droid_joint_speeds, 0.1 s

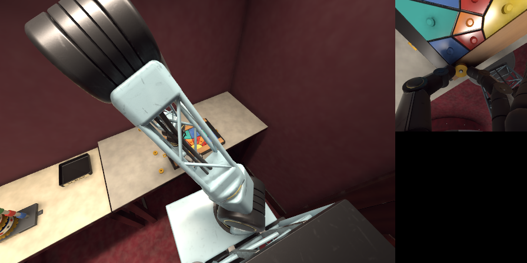R joints -51 31 -39 143 59 22 83, 432 104 917, 0 0 -100, -56 -83 0, 21, tips 0 -23 175, 30 121 160, 0 21 178, -30 121 160. Torso joints 560. Base. Head -24 52. Camera 9 174 1705, 57 -25 -79, -40 -92 0

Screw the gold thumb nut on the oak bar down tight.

[0.00, 0.00, 0.00, 0.00, 0.00, 0.00, 0.00, 0.99, 0.000, 0.020, -0.003, 0.000, -0.027, 0.012, 0.000, -0.020, -0.003, 0.000, -0.026, 0.021, 0.000, 0.000, 0.000, 0.00, 0.00, 0.00]
